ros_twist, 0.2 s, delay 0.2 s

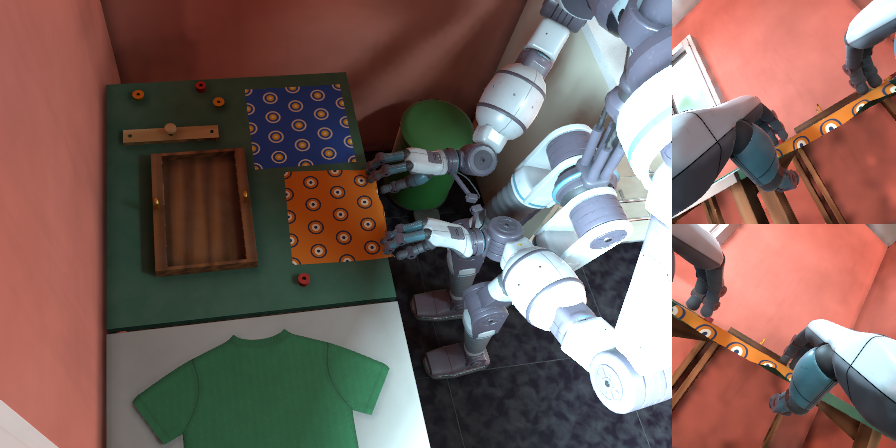R 330 -164 -13, 82 0 -57, 57 -1 82, 57, tips 21 16 153, 29 94 154, 6 93 153. L 328 24 -11, 82 0 -58, -58 -1 -82, 58, tips 21 -15 153, 30 -95 154, 6 -93 153. Base. Camera 724 698 1349, -17 -48 -86, -98 16 11

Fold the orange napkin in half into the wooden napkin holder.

right_twist: {linear: {x: 0.049, y: 0.001, z: 0.006}, angular: {x: 0.00, y: 0.00, z: 0.00}}
right_gripper: {position: 0.053}
right_thumb: {thumb_x: 0.001, thumb_y: 0.017, thumb_z: 0.000}
right_index: {index_x: 0.000, index_y: -0.031, index_z: 0.000}
right_middle: {middle_x: 0.000, middle_y: -0.021, middle_z: 0.004}
left_twist: {linear: {x: 0.051, y: 0.000, z: 0.008}, angular: {x: 0.00, y: 0.00, z: 0.00}}
left_gripper: {position: 0.055}
left_thumb: {thumb_x: -0.001, thumb_y: -0.020, thumb_z: 0.000}
left_index: {index_x: 0.000, index_y: 0.027, index_z: 0.001}
left_middle: {middle_x: -0.003, middle_y: 0.026, middle_z: 0.003}
cmd_vel: {linear: {x: 0.000, y: 0.000}, angular: {z: 0.00}}
